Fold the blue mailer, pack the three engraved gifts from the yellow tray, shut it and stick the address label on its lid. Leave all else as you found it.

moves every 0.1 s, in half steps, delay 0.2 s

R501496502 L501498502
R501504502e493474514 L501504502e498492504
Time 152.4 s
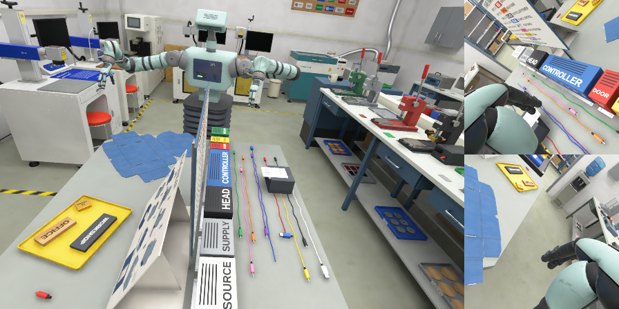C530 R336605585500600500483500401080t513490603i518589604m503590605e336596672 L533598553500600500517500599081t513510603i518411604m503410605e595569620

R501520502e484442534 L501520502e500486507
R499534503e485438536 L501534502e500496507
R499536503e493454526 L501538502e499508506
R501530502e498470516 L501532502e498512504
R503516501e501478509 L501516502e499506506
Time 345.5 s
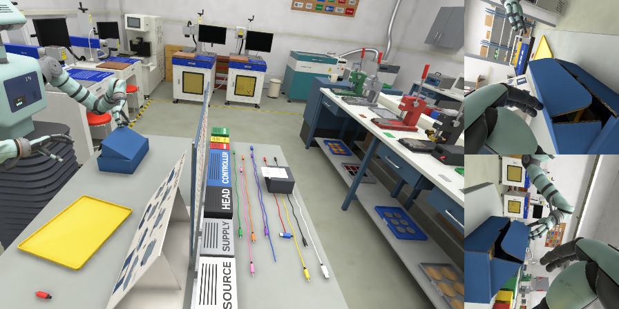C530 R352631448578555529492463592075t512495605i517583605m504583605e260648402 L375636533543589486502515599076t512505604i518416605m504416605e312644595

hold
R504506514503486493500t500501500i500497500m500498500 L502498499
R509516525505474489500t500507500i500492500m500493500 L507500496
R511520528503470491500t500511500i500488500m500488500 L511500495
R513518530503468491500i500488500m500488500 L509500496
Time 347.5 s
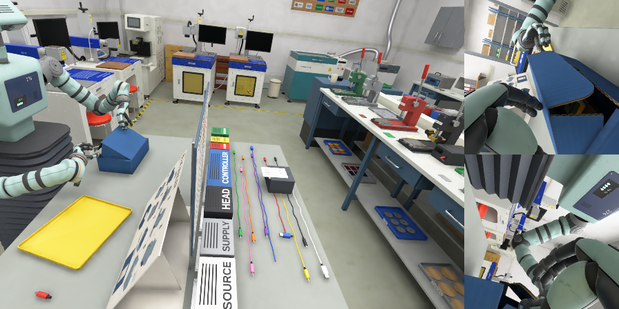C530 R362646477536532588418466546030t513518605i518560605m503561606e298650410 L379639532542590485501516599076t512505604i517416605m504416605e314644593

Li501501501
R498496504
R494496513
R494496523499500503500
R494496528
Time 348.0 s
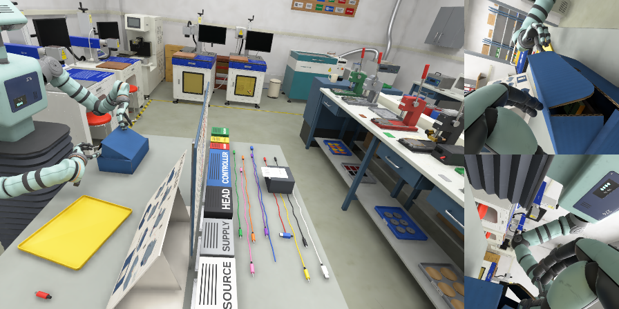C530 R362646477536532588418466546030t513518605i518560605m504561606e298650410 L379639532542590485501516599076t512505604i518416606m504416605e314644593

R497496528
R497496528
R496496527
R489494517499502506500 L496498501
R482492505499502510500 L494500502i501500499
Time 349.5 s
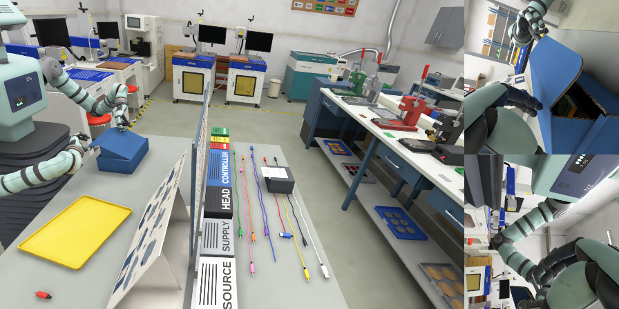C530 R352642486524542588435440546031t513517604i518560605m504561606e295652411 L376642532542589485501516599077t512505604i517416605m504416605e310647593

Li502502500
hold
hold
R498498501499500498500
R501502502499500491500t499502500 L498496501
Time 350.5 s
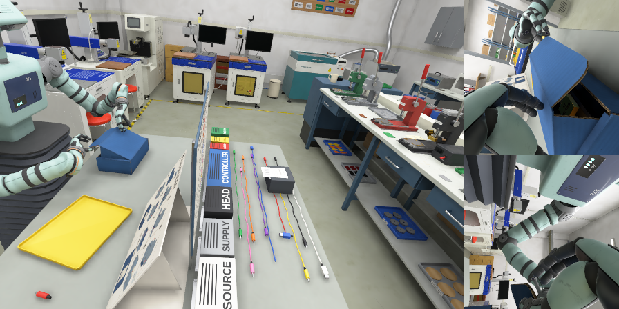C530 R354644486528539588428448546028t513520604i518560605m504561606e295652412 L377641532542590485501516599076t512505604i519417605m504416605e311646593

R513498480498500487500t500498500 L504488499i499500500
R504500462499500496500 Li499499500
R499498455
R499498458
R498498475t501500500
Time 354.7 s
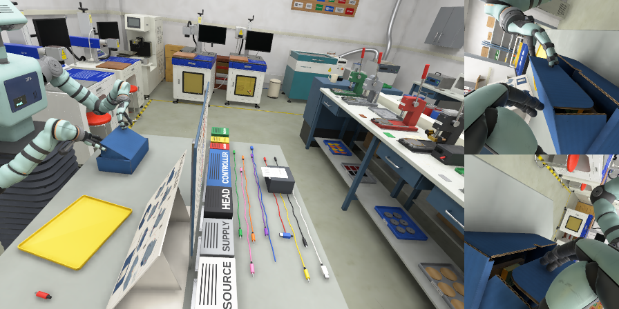C530 R369644487578558524459518590076t513495605i518584605m504584605e300653418 L379638532541590484503516599076t512505604i518417606m504416605e315643593

R493514500508502495500m500498500 L488512500
R493514500511502495500 L488514500
R493510500516500495500m499498500 L488514500i500500499
R494510499518500495500 L490516499e485514491
R493510497518498495500 L490516499
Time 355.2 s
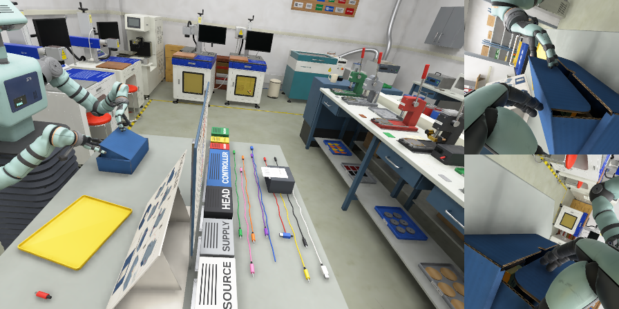C530 R368648486581551529460513591076t513495605i518584605m504584605e290657420 L376642532542590485502516599076t512505604i517417606m504416605e310646593

R491506494514498496500 L490518499i501500500
R485494488 L490520499
R480480473503500501500e483496482 L493520500i502500501
R477466450e485486462 L493520500
R478458438502502503500m500501500e488478446 L493518500
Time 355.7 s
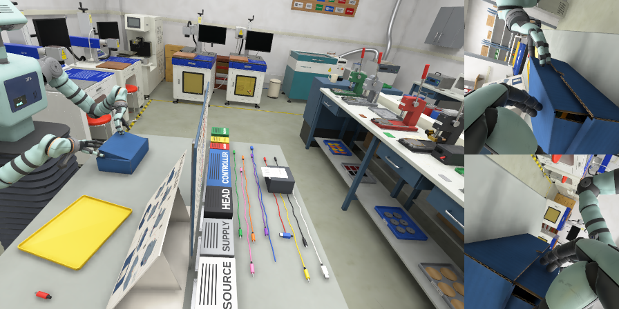C530 R366650485582545535459503591076t513495605i518584605m503583605e283658420 L374647532542590485502516599077t512505604i517416605m504416605e307649592

R482454433504504507500e490472442 L494514499i502501500
R487460437509508513500e493472445 L496514498
R494468444514512522500e496474454 L497514499
R501474451516512528500e500476464 L497512502
R502474456516514528500e501476468 L497508502
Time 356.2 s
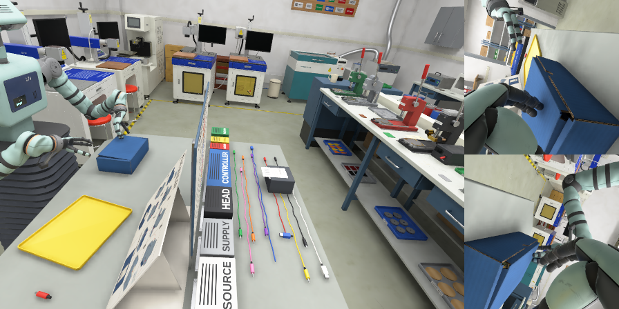C530 R361640469581548534462497593076t513495605i518584605m503583605e279652406 L373652532542590485502516599076t512505604i518416605m504416605e303651591

R502474456516514525500 L497506499
R502476456516514525500 L497504499i500501501
R502482467513510520500 L498502501i500501501
R500490486507504510500
hold
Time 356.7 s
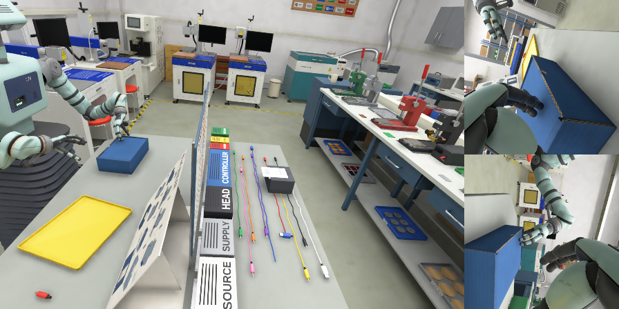C530 R361634456571562534478474594076t513495605i518584605m503583605e278645397 L373655532541590484502516599077t512505604i518416605m504416605e301652590

Li501502500
hold
hold
hold
R498498501
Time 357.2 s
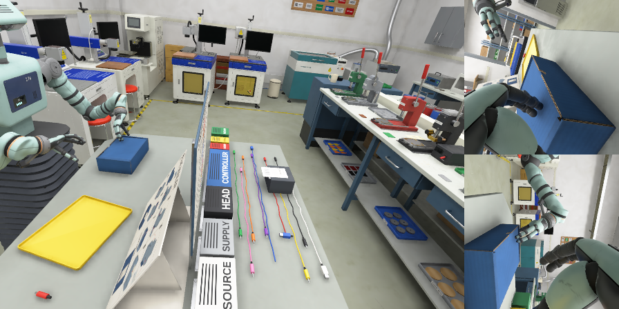C530 R361633454568564534481470594076t513495605i518584605m503583605e278644395 L373655532541590484502516599077t512505604i518416605m504416605e301652590

hold
hold
Li501503501
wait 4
Li501503500
Li501504500
hold
hold
Li501504501
hold
Li501504502
hold
hold
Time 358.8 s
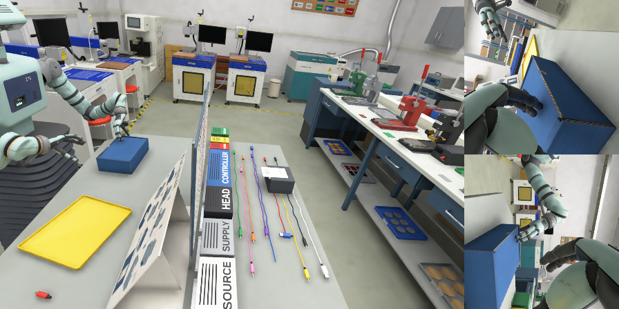C530 R361633454568564534481470594076t513495605i518584605m503583605e278644395 L373655532541590484502516599077t512505604i518416605m504416605e301652590

hold
L501498502
L499494503i502504501
L499490503
L499488503
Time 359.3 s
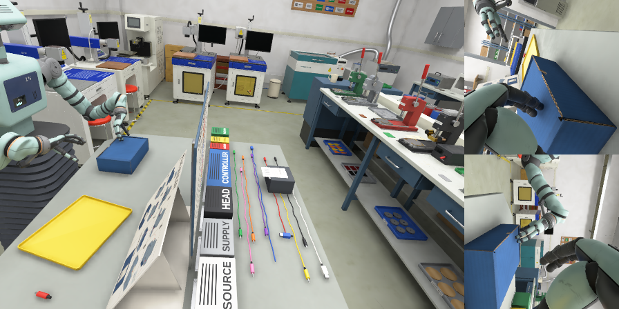C530 R361633454568564534481470594076t513495605i518584605m503583605e278644395 L373654532541590484502516599076t512505604i518417606m504416605e301652590

L499484503i499500499
L497480502i499497499
L497474502i499497499
L498470501e516492502
L500478500i499499500
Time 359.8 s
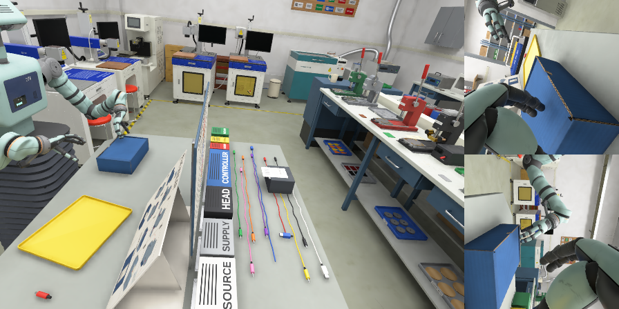C530 R361633454568564534481470594076t513495605i518584605m503583605e278644395 L373651532541590485502516599076t512505604i519418606m504416605e303651591

hold
hold
hold
R501478509501502490500 L492466510496494505500
R504458517501502480500 L489438519491486511500
R503450519501500476500 L491444523489478517500
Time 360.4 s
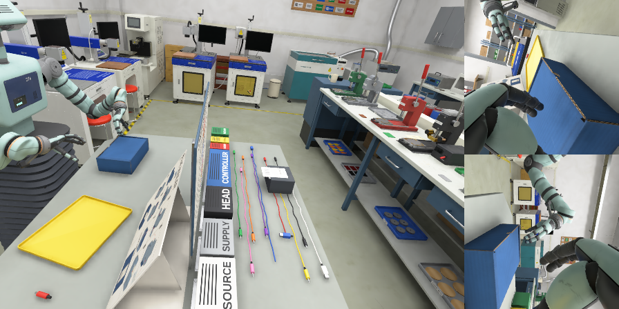C530 R361633454568564534481470594076t513495605i518584605m503583605e278644395 L373648532541590485502516599076t512505604i518416606m504416605e305650592

R503450519501498476500 L494462520487474520500
R505450518502500477500e524510518 L494472516487472520500e500494512
R505450518502500477500e526512521 L493476514487472520500
R505450518501500476500 L493478514485472522500
R504450521501500476500 L494478516485472522500
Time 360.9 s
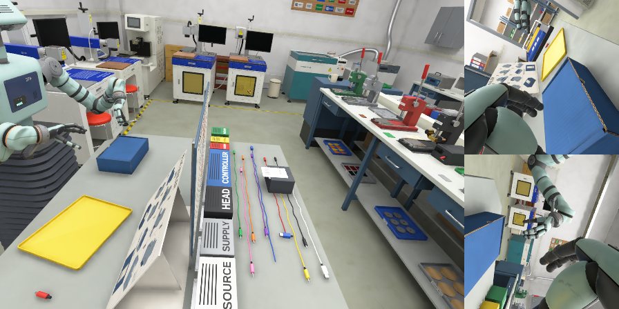C530 R363620459580549534476474594076t513495605i518584605m503583605e283646398 L371636537530594483479524595076t512505604i518417606m504416605e308644599

R504452521502500477500 L494478516487472520500
R505454518502500477500 L493480514488474518500
R502470511 L494486509492484510500
R498490504501500494500 L498494504498496504500
hold
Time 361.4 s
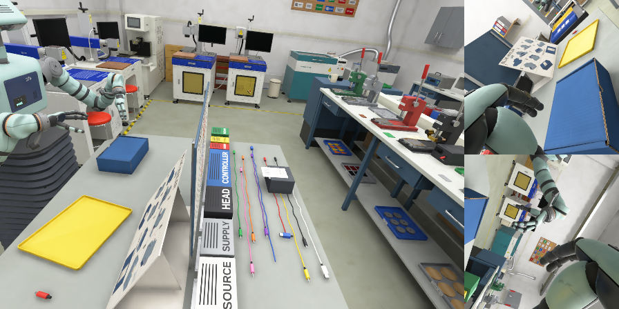C530 R366606464589529534471480593076t513495605i518584605m503583605e291647402 L369630541516596477448528581076t512505604i518417606m504416605e308641604

R497498499500500500500
hold
hold
hold
R501496497500502500500
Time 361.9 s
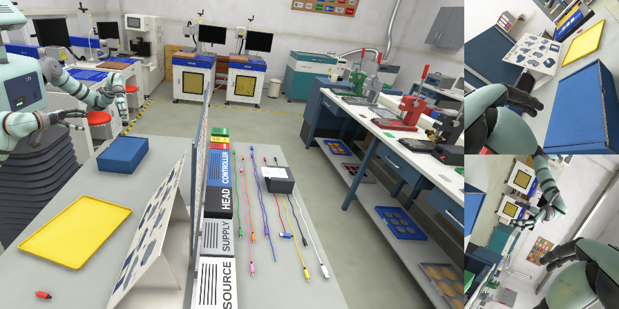C530 R366606464590528534470480593076t513495605i518584605m503583605e291647403 L369630541515596477448528580076t512505604i518417606m504416605e308641604

R510494493499506498500
R521492488499512496500e505492489
R531490482498518494500e505482478
R540486474498524489500e507476474
R547478466497528485500e508472468
R551468461496530479500e510466465
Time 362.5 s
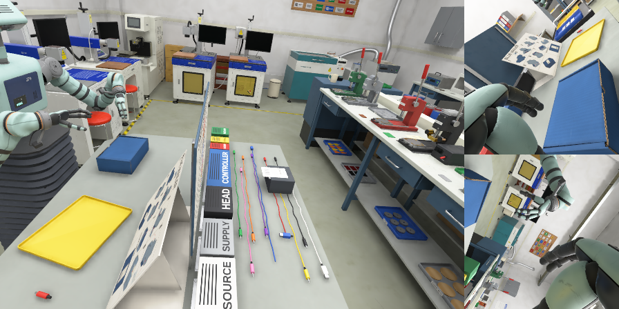C530 R372604461594525524480482596076t513495605i518584605m503583605e292644399 L369630541515596477448528580076t512505604i518417606m504416605e308641604

R552458459495532470500e511458462
R548446456492530462500e509452458
R540436462488526453500e507446457
R527426472484518446500e507438457
R513424484476508442500e506434458
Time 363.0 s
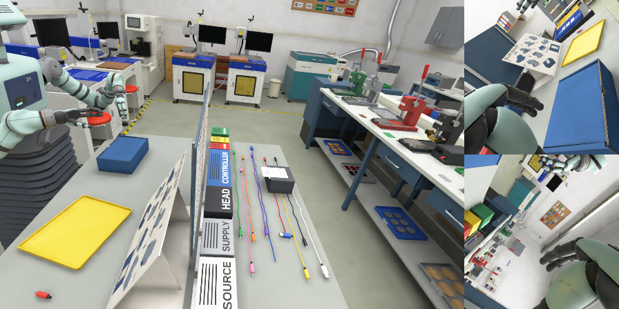C530 R385595450600504499502488599076t513495605i518584605m503583605e295634390 L369630541515596477448528580076t512505604i518417606m504416605e308641604

R498430501467496438500e504428462
R484444520459486441500e503424465
R474464534449478448500
R467494541437470455500e495416470
R465526538428466466500e495410477
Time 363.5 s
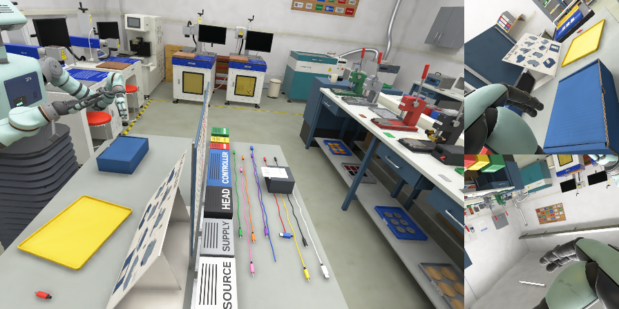C530 R388575447587452503504513599076t513495605i518584605m503583605e296614378 L369630541515596477448528580076t512505604i518417606m504416605e308641604

R466558525420466481500e490410481
R471580503416470493500e490414488
R477594477413476502500e488418493
R482596447414486511500e486422497
R487590422416494517500e483426499
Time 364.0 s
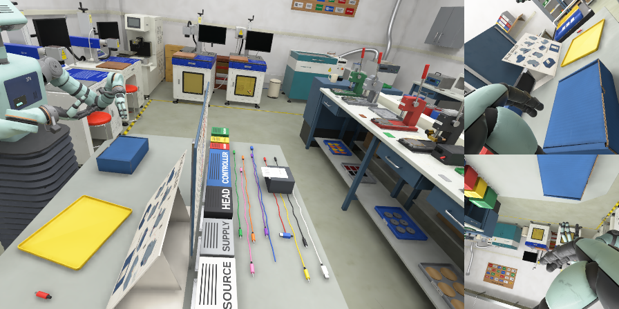C530 R379586457564455562487574566076t513495605i518584605m503583605e293591372 L369630541515596477448528580076t512505604i518417606m504416605e308641604

R490578404419502519500e486430504
R490560394428508518500e486440507
R490542394437514517500e486452507
R488526402445516515500
R487514415456514512500
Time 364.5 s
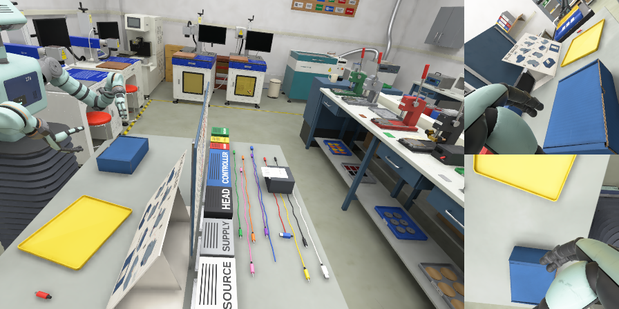C530 R375612435563521575471596498076t513495605i518584605m503583605e288572373 L369630541515596477448528580076t512505604i518417606m504416605e308641604

R489504436466512510500
R491498458477510505500
R495498482489504502500
hold
hold
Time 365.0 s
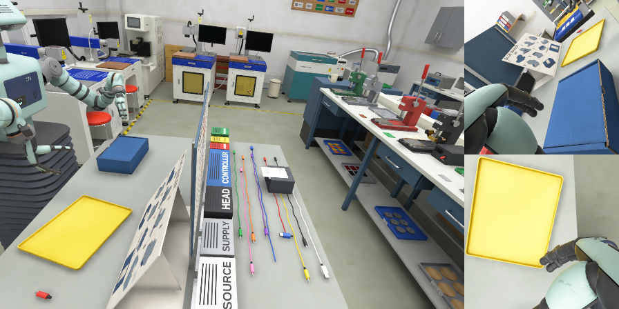C530 R373617413567552554459585468076t513495605i518584605m503583605e285563374 L369630541515596477448528580076t512505604i518417606m504416605e308641604

R497496502
hold
B500502499
B499509497
B498519493
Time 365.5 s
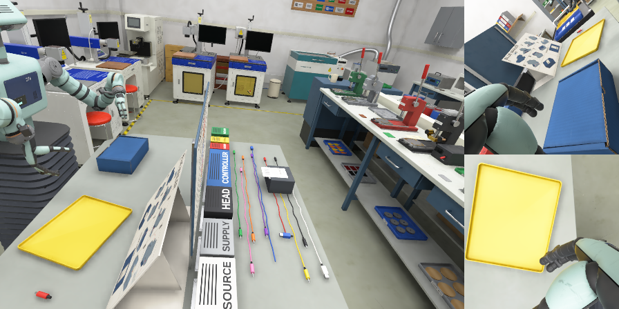C530 R373618412566553553458585468076t513495605i518584605m503583605e285563375 L369630541515596477448528581076t512505604i518417606m504416605e308641605

B498529489
R496492512 B498539486
B497548483
B496555480
B496560478
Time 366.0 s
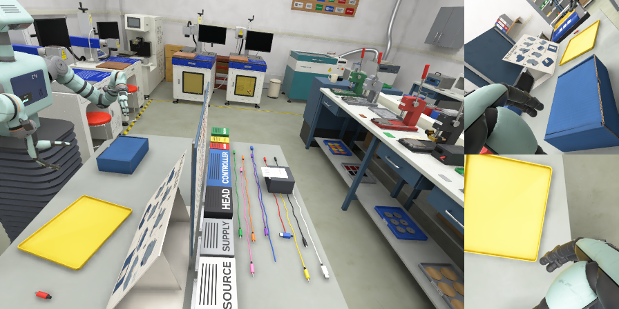C530 R368618423568553550457585469076t513495605i518584605m503583605e280563386 L369630552514596476451528582076t512505604i518417606m504416605e309641616

B496563477
B496565476
L498498501 B496565476
B496563476
B496560478
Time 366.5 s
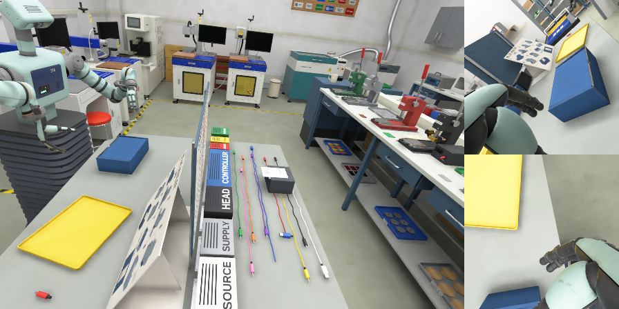C530 R358618448573553544455585473076t513495605i518584605m503583605e268563418 L371630577512596475458528586076t512505604i518417606m504416605e317641644

B496555480
B497547483
B498539486
B498530489
B498519493
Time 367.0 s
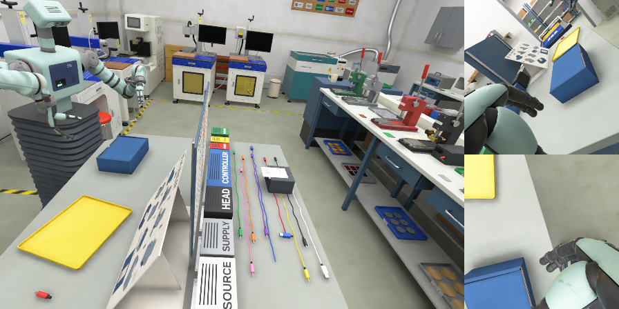C530 R352617472576553538453585476076t513495605i518584605m503583605e258563450 L374630599510596474465528589076t512505604i518417606m504416605e326641671

B499509496
B501506496
B503511492
B506521486
B509532480
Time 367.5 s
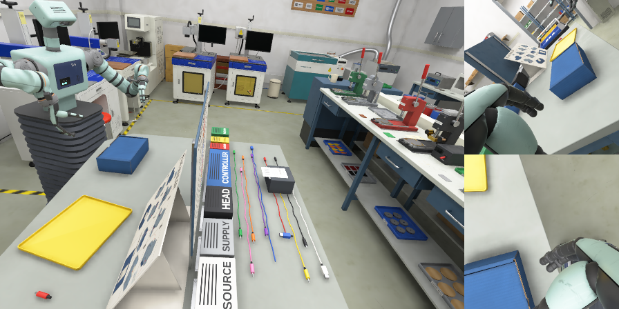C530 R349618477577553536452585478076t513495605i518584605m503583605e256563461 L376630603509596474468527591076t512505604i518417606m504416605e331641680

B512541474
B514548469
B516554464
B517559461
B518562460
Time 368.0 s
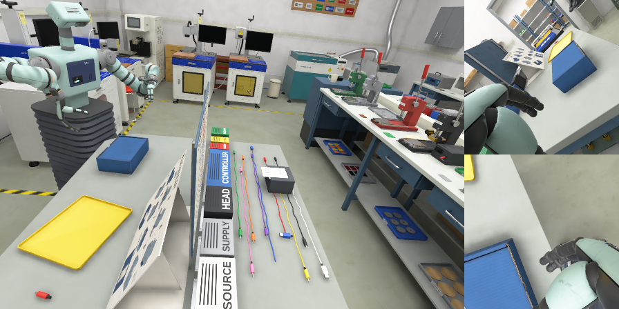C530 R349617490580553529450585482076t513495605i518584605m503583605e254564478 L387630613507596473476528593076t512505604i518417606m504416605e346641690

B519563459
B519562459
B518561460
B516557463
B515551467
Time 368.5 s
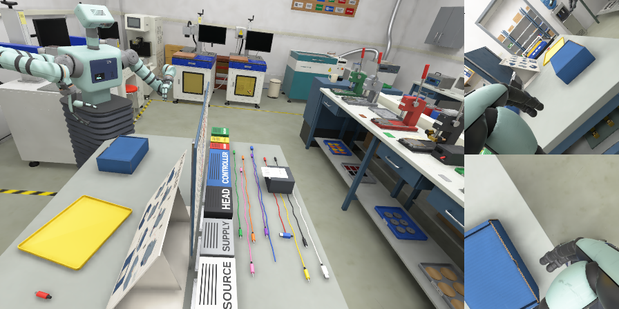C530 R351617508583553516448585490076t513495605i518584605m503583605e255564511 L407630624502596472491528596076t512505604i518417606m504416605e378641706

B513545471
B510537476
B507528482
B505517489
B502507495
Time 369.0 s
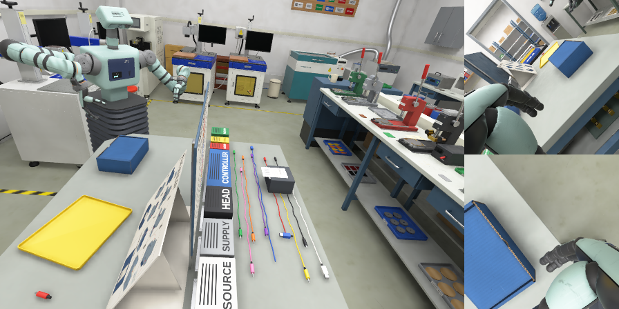C530 R354617521585553506447585496076t513495605i518584605m503583605e258563537 L423630630499596472502528596076t512505604i518417606m504416605e405641716

B502503499
B506504500
B511508500
B516512500
B521515500
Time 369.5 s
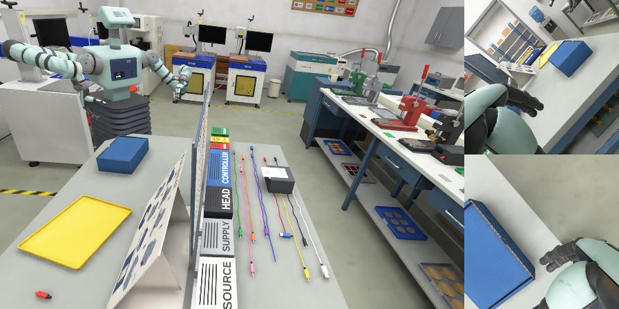C530 R354618522585552505448585497076t513495605i518584605m503583605e261563542 L425629630499596472503528596076t512505604i518417606m504416605e411641717

B526518499
B530522499
B534525499
B538528499
B541530499
